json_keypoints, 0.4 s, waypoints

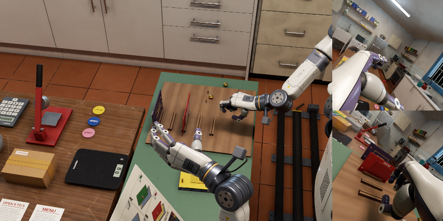R 424 -416 111, 47 -8 -88, 86 -16 48, 16, tips 17 25 106, 17 69 108, 6 43 74, -10 40 66, -22 39 59. L 532 29 487, 38 -92 -11, -88 -33 -34, 96, tips 15 12 123, 21 -106 124, 4 -106 125, -13 -107 122, -28 -104 102. Base. Camera 378 761 1304, 17 -69 -71, -98 -20 -4
{"right": {"points": [367.6, -405.6, 216.0, 408.9, -412.8, 102.2, 439.7, -418.5, 119.3], "thumb": [16.6, 25.3, 106.4], "index": [17.1, 68.9, 107.5], "middle": [6.1, 43.3, 74.5], "ring": [-9.9, 40.3, 65.8], "little": [-21.6, 39.0, 59.3]}, "left": {"points": [485.8, 139.2, 499.8, 480.9, 10.1, 467.2, 582.9, 48.2, 507.1], "thumb": [15.0, 12.0, 123.1], "index": [21.1, -105.6, 124.2], "middle": [4.0, -106.2, 125.3], "ring": [-12.6, -106.9, 121.5], "little": [-28.1, -104.4, 102.2]}, "base": [0.0, 0.0, 0.000]}

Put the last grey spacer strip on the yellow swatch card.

{"right": {"points": [375.5, -453.8, 203.4, 394.7, -469.5, 84.6, 419.6, -491.5, 96.8], "thumb": [16.6, 25.6, 106.1], "index": [17.1, 69.3, 107.6], "middle": [6.0, 43.3, 74.7], "ring": [-9.9, 40.4, 65.9], "little": [-21.4, 39.0, 59.3]}, "left": {"points": [485.4, 139.2, 499.1, 480.5, 10.1, 466.4, 582.5, 48.2, 506.3]}, "base": [0.0, 0.2, 0.000]}
